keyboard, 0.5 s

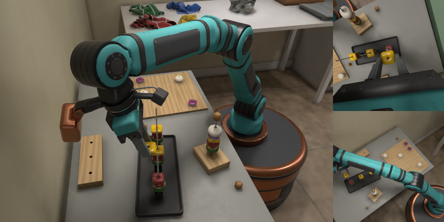R -51 440 422, 31 95 2, 5 0 -100, 35. Camera 660, 0 63 78, 100 0 0

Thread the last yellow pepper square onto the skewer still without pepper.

> d14 f22 w2 x6
